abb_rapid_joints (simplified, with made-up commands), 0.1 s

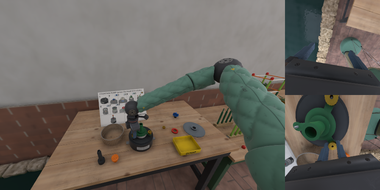R joints 109 33 -121 120 -86 65 160, 632 -64 113, 0 0 -100, -98 -20 0, 25. L joints 114 106 -88 134 103 -113 30, 387 578 342, 0 0 -100, 0 -100 0, 110. Torso joints 630. Base. Camera 149 -16 641, 88 -19 -44, -21 -98 0
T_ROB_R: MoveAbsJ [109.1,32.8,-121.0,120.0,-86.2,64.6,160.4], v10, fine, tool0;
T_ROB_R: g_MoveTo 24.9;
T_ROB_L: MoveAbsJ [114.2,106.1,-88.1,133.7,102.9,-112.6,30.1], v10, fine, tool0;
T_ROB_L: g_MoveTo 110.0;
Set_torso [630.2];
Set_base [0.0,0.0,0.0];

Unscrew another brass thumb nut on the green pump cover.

T_ROB_R: MoveAbsJ [109.1,32.8,-121.0,120.0,-86.2,64.7,160.4], v10, fine, tool0;
T_ROB_R: g_MoveTo 0.0;
